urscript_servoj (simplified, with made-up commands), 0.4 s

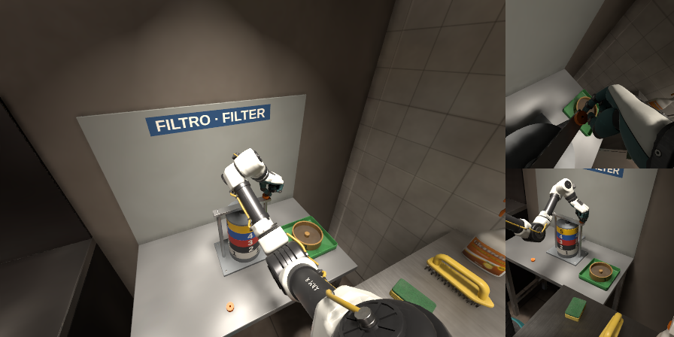R joints 38 22 82 -21 -112 68, 483 -494 300, 0 -1 -100, -1 -100 1, 0, tips 11 51 116, 24 60 126, 7 45 66, -10 41 60, -21 41 54. Torso joints 444. Base. Camera 56 -68 790, 67 -54 -52, -63 -78 -1
servoj([0.6581, 0.3883, 1.4313, -0.3669, -1.9494, 1.1861])
rq_move(255)
set_thumb([0.011, 0.051, 0.116])
set_index([0.024, 0.060, 0.126])
set_middle([0.007, 0.045, 0.066])
set_ring([-0.010, 0.041, 0.060])
set_little([-0.021, 0.041, 0.054])
set_torso([0.444])
set_base([0.000, 0.000, 0.0000])

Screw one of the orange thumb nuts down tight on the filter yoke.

servoj([0.6647, 0.3788, 1.4237, -0.3612, -1.9379, 1.1812])
rq_move(165)
set_thumb([0.019, 0.007, 0.124])
set_index([0.015, 0.071, 0.126])
set_middle([0.006, 0.043, 0.073])
set_ring([-0.010, 0.040, 0.066])
set_little([-0.022, 0.040, 0.058])
set_base([0.000, 0.000, 0.0009])
